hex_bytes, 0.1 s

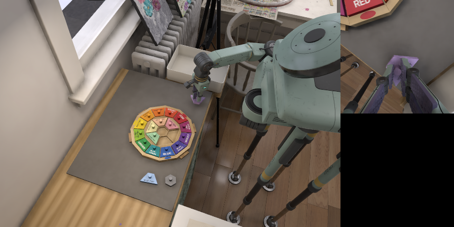R 161 1106 890, 0 100 0, -40 0 92, 12. Base. Camera 1172, 1 82 58, 100 -2 0

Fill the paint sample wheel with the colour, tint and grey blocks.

8A978C7987FD803969FEE800800800
